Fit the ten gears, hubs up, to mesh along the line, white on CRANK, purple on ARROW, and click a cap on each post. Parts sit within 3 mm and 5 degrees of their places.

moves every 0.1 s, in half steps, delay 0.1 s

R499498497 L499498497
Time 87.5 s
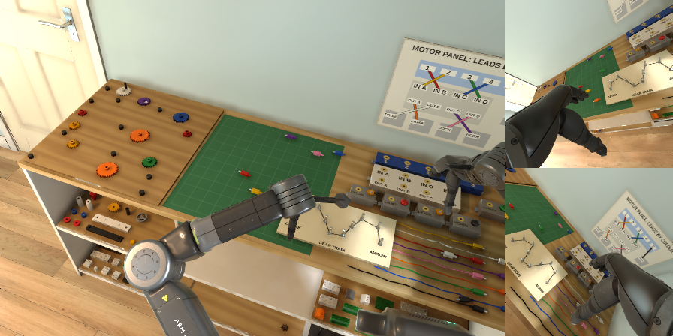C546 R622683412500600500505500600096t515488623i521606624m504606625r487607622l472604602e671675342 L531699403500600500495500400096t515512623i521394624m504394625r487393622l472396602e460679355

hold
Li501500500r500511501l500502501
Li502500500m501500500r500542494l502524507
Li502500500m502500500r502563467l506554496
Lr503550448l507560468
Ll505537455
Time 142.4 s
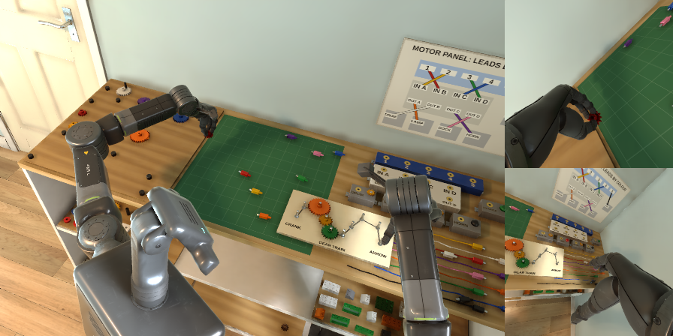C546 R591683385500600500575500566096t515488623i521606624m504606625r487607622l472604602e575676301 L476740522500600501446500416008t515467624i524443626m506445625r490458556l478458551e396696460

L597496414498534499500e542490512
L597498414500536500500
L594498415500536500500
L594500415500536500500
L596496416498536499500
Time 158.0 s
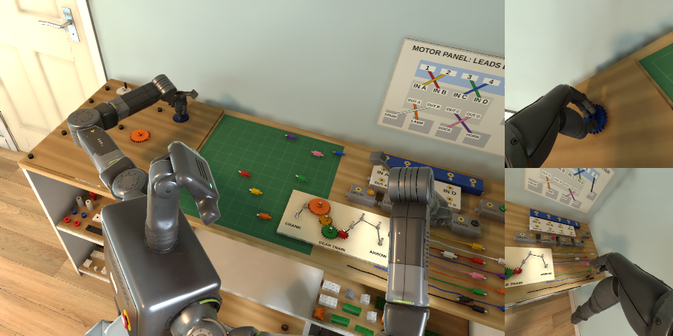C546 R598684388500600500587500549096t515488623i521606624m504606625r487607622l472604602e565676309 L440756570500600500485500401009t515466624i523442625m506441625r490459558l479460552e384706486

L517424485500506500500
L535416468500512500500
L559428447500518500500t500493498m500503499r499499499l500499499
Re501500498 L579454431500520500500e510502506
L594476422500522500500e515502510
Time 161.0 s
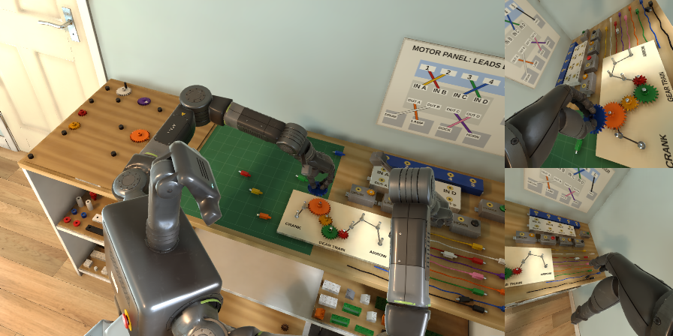C546 R598684387500600500587500549096t515488623i521606624m504606625r487607622l472604602e565676309 L567740461500600500401500486009t515466624i523442625m506441625r490458556l478458551e471688492

L588496413500518500500e597500436
L578502421501512498500
L569506432499506497500
L552514448
L536516466
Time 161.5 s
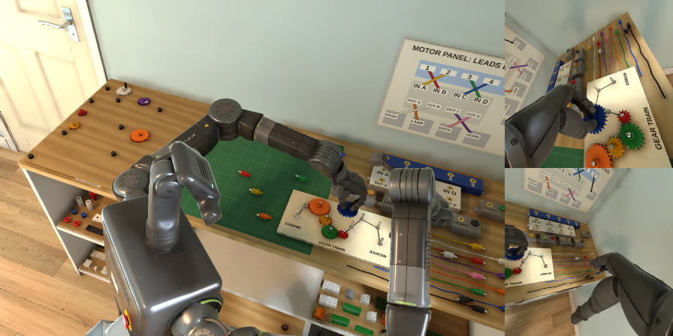C546 R598684387500600500587500549096t515488623i521606624m504606625r487607622l472604602e565676308 L586741443499600500400499496009t515466624i523442625m506441625r490458556l478458551e491690478

L521520478
L508522491
L499518497
L497512501
L497506501
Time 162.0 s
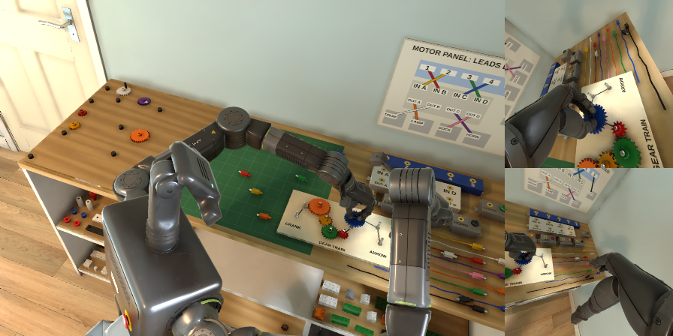C546 R598684387500600500587500549096t515488623i521606624m504606625r487607622l472604602e565675308 L589746440500600500400500495009t515466624i523442625m506441625r490458556l478458551e494693475

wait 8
L497498501
L496498502
L495498504
hold
hold
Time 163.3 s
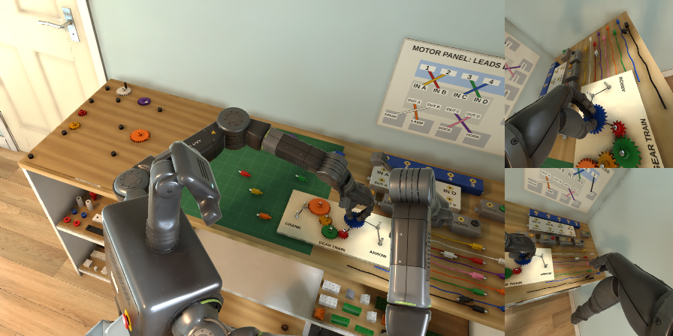C546 R598684387500600500587500549096t515488623i521606624m504606625r487607622l472604602e565676308 L589747441500600500400500495009t515466624i523442625m506441625r490458556l478458551e494693476

hold
L497502501500502500500
L496506500500504500500
L496508500
L497508501
L497514501
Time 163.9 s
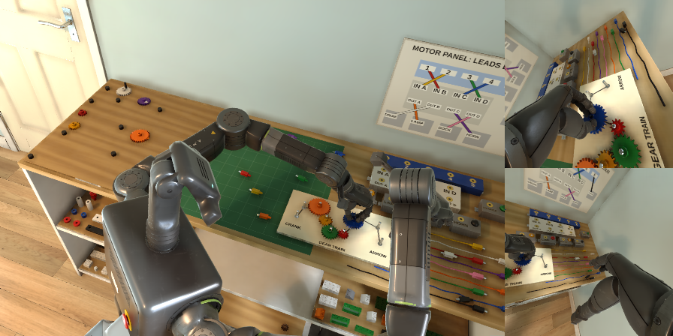C546 R598684387500600500587500549096t515488623i521606624m504606625r487607622l472604602e565676308 L589749440500600500400500497009t515466624i523442625m506441625r490458556l478458551e494694476

L497518501
L497522501e504506498
L497520501
L496514502
L496510502
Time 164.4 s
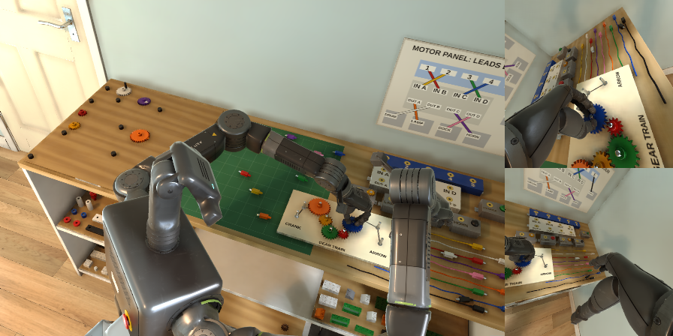C546 R598684387500600500587500549096t515488623i521606624m504606625r487607622l472604602e565676308 L589754440500600500400500497009t515465624i523442625m506441625r490458556l478458551e494696476

hold
hold
hold
L497502501t500496499i500503499
L497506501t500499500i500501500m500501500
L497506501t500501500i500499500m500499500
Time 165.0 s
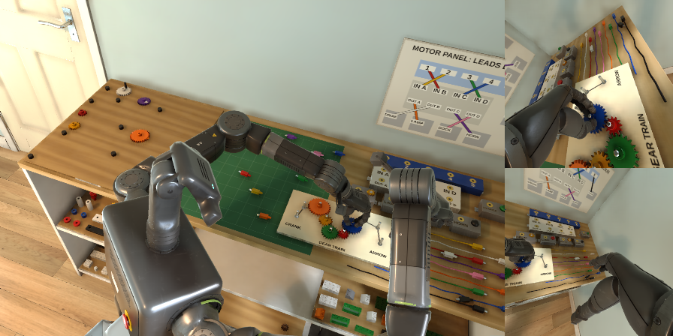C546 R598684387500600500587500549096t515488623i521606624m504606625r487607622l472604602e565676308 L589755440500600500400500497009t515465624i524441625m506441625r490458556l478458551e494697476

Lt500501500i500498500m500498500
L497492501t500502500i500498500m500498500
L497482501t500503500i500497500m500497500
L497460501t500506500i500494500m500494500r500501501l500501501
L492442505t500511500i500489500m500489500r500503503
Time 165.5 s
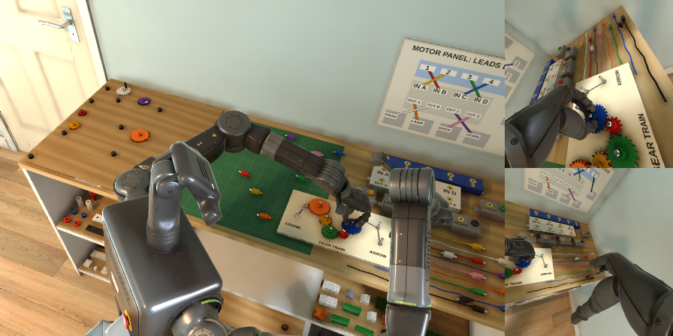C546 R598684387500600500587500549096t515488623i521606624m504606625r487607622l472604602e565676309 L589752441500600500400500497017t515469624i524437625m506436625r490458556l478458551e494695476

L475432524m500491500r500501506l501502505
L454432551r500500505l501501503e454464539
L433452576r500500503l501501505
L420474589r500500502l500501504
L414494595r500500502l500501504
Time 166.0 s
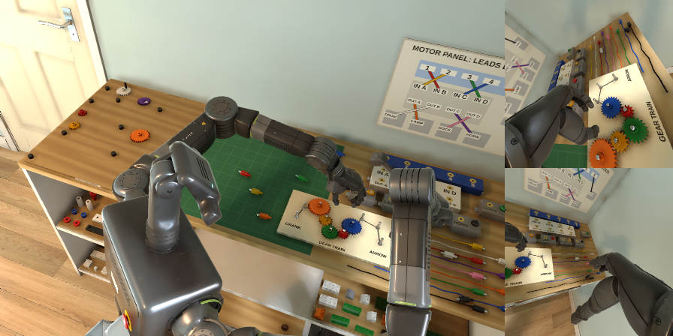C546 R598684387500600500587500549096t515488623i521606624m504606625r487607622l472604602e565675308 L577740453500600500400500497036t515478624i524428625m506427625r490460563l479461557e481689486

L414498595r500500502l500500502e403506560
L414498592500494500500r500500502e405500549
L412496591500488500500r500500502
L411496588500482500500
L411500588502478501500
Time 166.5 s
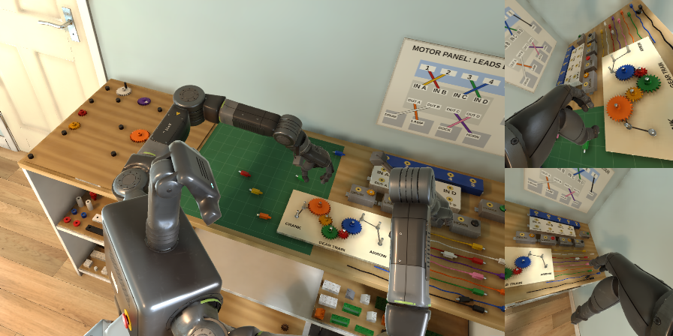C546 R598683387500600500587500549096t515488623i521606624m504606625r487607622l472604602e565675308 L556740476501600500401501490036t515479624i524428625m506427625r490460566l478461559e456691499

L412500587501476503500
L410498587499474502500e405506516
L409496584500472500500e404504510
L404498584500470500500
L404498581502468501500
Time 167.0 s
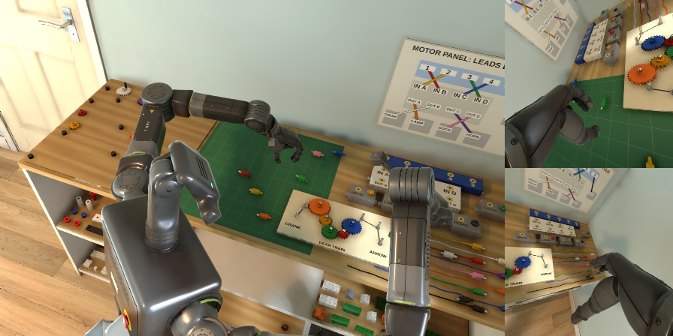C546 R598684387500600500587500549096t515488623i521606624m504606625r487607622l472604602e565676309 L534740497501600500405501468036t515479624i524428625m506427625r490460566l478461559e432693502

L403496578500468500500
L403498576500468500500
L399498574499466502500
L399498571501466503500
L396496567502464501500
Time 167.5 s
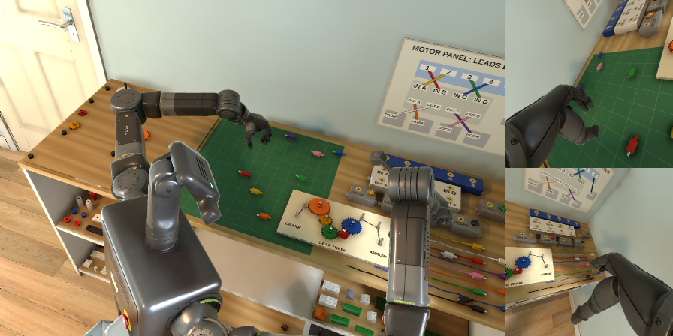C546 R598683388500600500587500549096t515488623i521606624m504606625r487607622l472604602e565676309 L509740516500600500418500443036t515479624i524428625m506427625r490460566l478461559e410698499

L394498563500464500500
L391498561500462500500
L390498558500462500500
L390498554501464503500
L388496550501462503500
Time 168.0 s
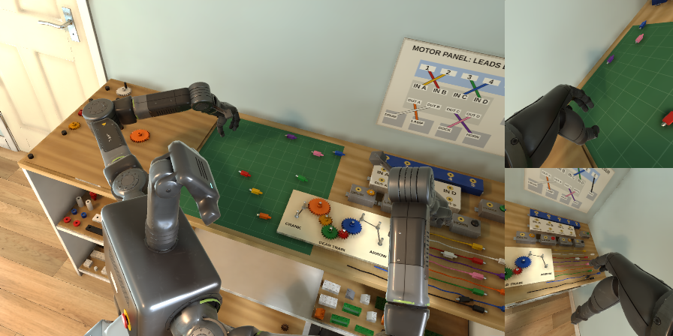C546 R598683388500600500587500549096t515488623i521606624m504606625r487607622l472604602e565676309 L483740531501600500440500420036t515479624i524428625m506427625r490460566l478461559e392703491

Re501500498 L385496548502462501500e440524460
L382498544500462500500e444528458
L383498540500462500500e448526458
L380498536500462500500e453522458
L380496533502462501500
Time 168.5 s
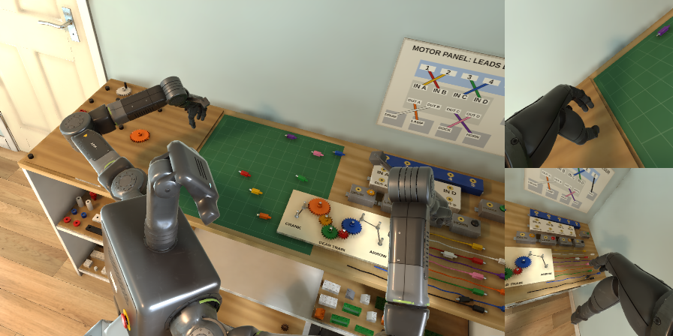C546 R598683388500600500587500549096t515488623i521606624m504606625r487607622l472604602e565676309 L454740542501600500469500405036t515479624i524428625m506427625r490460566l478461559e378708481

L380496529500464500500
L380496526499464502500
L379498523499464502500e468516461
L376498521502464501500e471518460
L376498516502466501500e472516459
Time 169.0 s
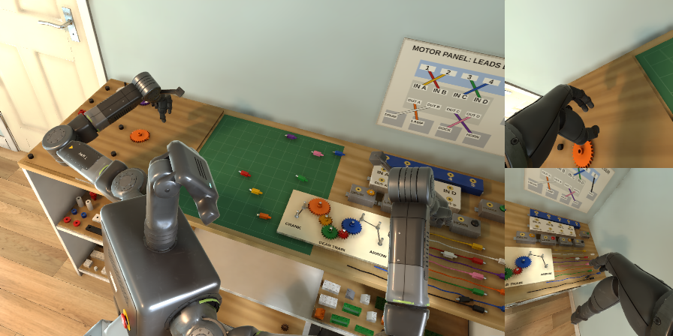C546 R598684388500600500587500549096t515488623i521606624m504606625r487607622l472604602e565676309 L424740548500600500499500400036t515479624i524428625m506427625r490460566l478461559e369712470

L375496514502466501500e472508459
L377498512500468500500e477508464
L377498512500468500500e481506469
L376498509500470500500e483506470
L375498506501470503500e485506472
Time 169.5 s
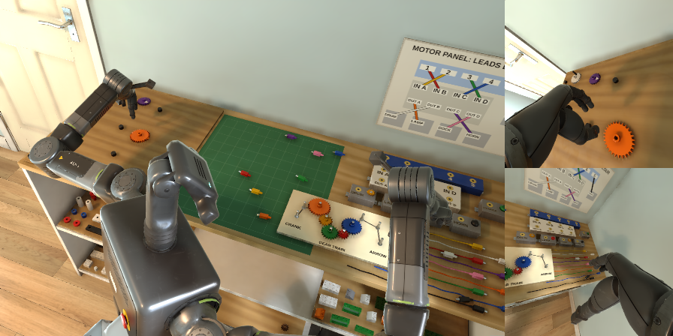C546 R598683388500600500587500549096t515488623i521606624m504606625r487607622l472604602e565676309 L394740551501600500526500403036t515479624i524428625m506427625r490460566l478461559e363715461

L376496505501472503500
L376496505499474502500
L375496504500476500500
L377498503502480501500
L380502500502486501500
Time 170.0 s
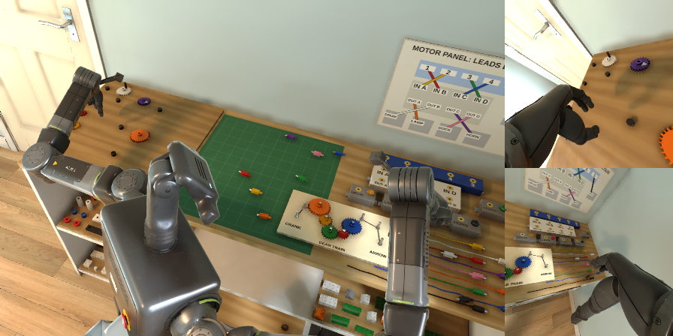C546 R598683387500600500587500549096t515488623i521606624m504606625r487607622l472604602e565676309 L363740552501600500546499411036t515479624i524428625m506427625r490460566l478461559e361714456

L384508500502492501500e497504493
L404524499
L431536501
L458540499
L477536499
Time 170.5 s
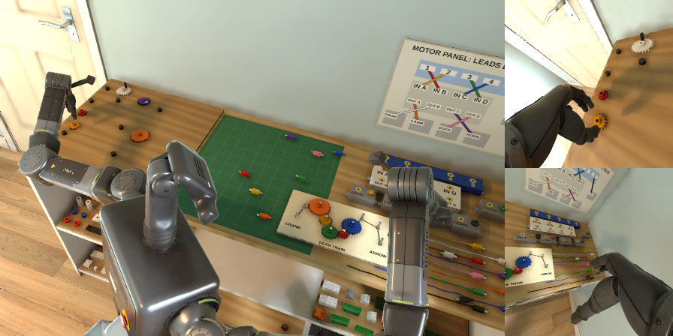C546 R597683387500600500587500549096t515488623i521606624m504606625r487607622l472604602e565676309 L341747552501600500549500413036t515479624i524428625m506427625r490460566l478461559e360716455

L491528499
L498522499
L503514499
L503510499
L503504499
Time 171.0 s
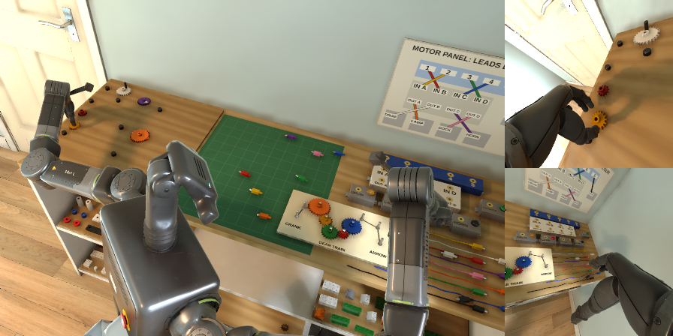C546 R598683387500600500587500549096t515488623i521606624m504606625r487607622l472604602e565676309 L340752552500600500549500413036t515479624i524428625m506427625r490460566l478461559e360718454

hold
hold
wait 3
L505496496
hold
hold
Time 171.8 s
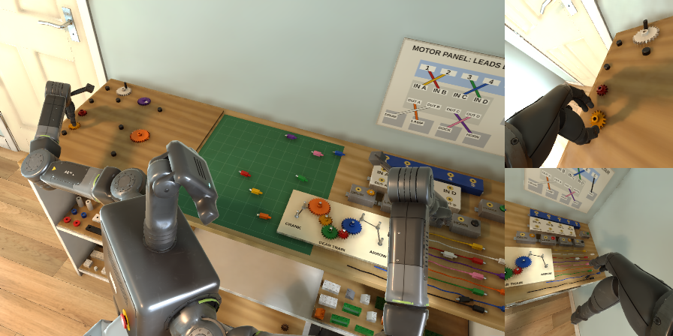C546 R598683387500600500587500549096t515488623i521606624m504606625r487607622l472604602e565676309 L340753552500600500549500413036t515479624i524428625m506427625r490460566l478461559e360718453

hold
L503508499t500499500i500501500m500502500
L503518499t500493500i500507500m500507500
L501520498t500489500i500511500m500512500
L501514498500498500500t500489500i500511500m500512500
Lt500490500i500508500m500505500
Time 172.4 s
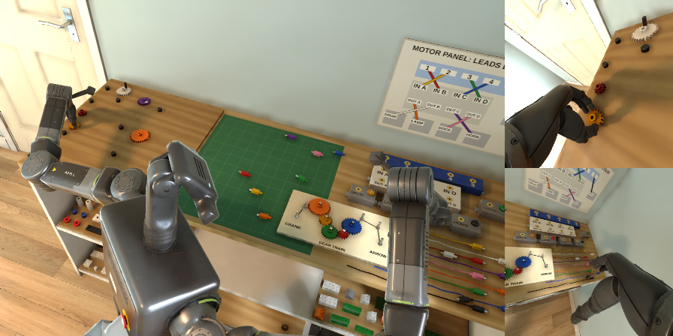C546 R598683387500600500587500549096t515488623i521606624m504606625r487607622l472604602e565676309 L340756552500600500549500413019t515471624i524436625m507436625r490460566l478461559e360720453

L503502499t500498500i500505500m500505500
Lt500501500i499500500m500501500
L501500498t500497498i499501499m500504498r500500499l501500499
Lt501492497i499502499r500500497l501500497
hold
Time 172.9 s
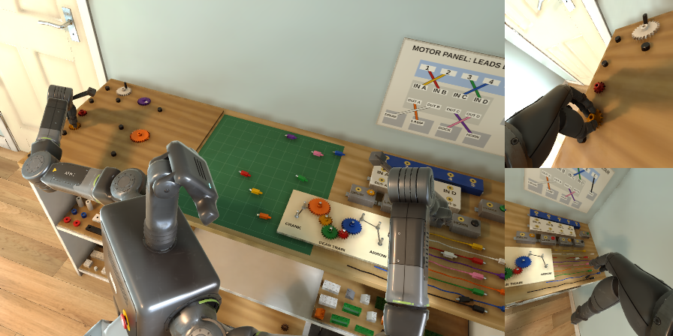C546 R598683387500600500587500549096t515488623i521606624m504606625r487607622l472604602e565676309 L341757552500600500550500413010t515467624i523441625m507442625r490460565l479461559e360720453

Lm499503499r500500497l501500497
Lt500494499r500500497
Li500503499l501500498
L501492498r500500497l500500498
L501478498
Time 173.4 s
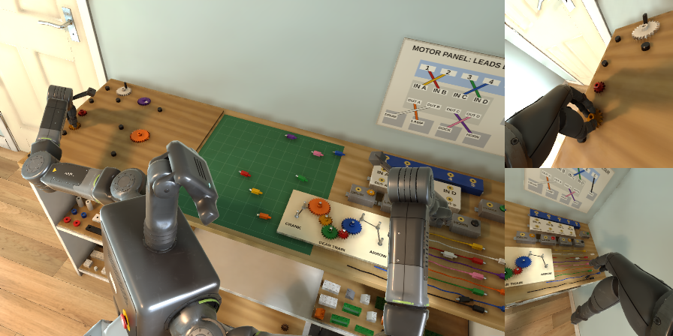C546 R598683387500600500587500549096t515488623i521606624m504606625r487607622l472604602e565676309 L341757552500600500550500413009t515465624i524442625m506442625r490460561l479461555e360720453

L510454499500504500500t500493498m500504499r500499497l500500498
L525426497500508500500
L553418498500512500500
L586430495500516500500r500499498l500499499e499486502
L610458494500520500500e501498503
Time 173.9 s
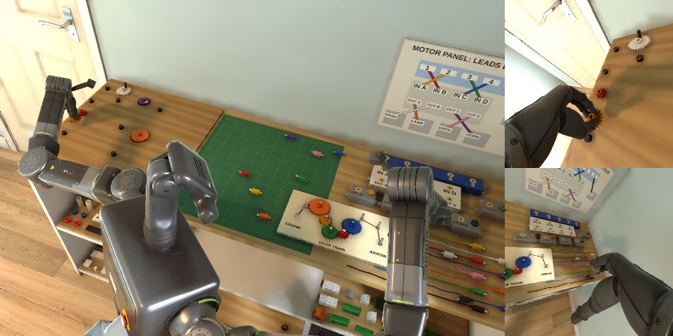C546 R598683387500600500587500549096t515488623i521606624m504606625r487607622l472604602e565676308 L347744552500600500544500410008t515466624i524442625m506442625r490459558l479461552e360715454

L622480494500522500500e504508505
L627494493500522500500r499498499l500499499
L629498491500522500500
L627496490498524499500
L628498488498526499500
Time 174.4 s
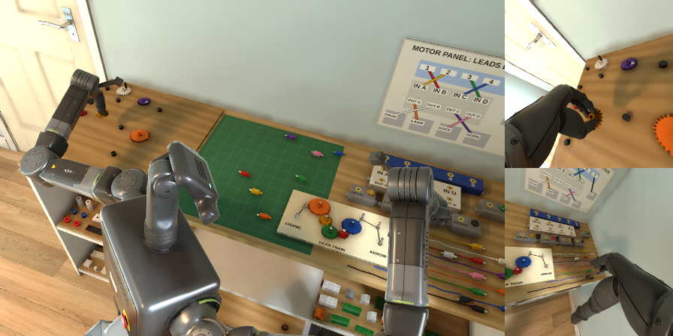C546 R598683388500600500587500549096t515488623i521606624m504606625r487607622l472604602e565676309 L377740551500600501528501404008t515466624i524442625m506442625r490457556l478459551e361716456

L628498488500526500500e513498527
L626498487500526500500e517500532
L626496487500528500500e520496536
L627498483498528499500e524494541
L628496481498528499500e525492542
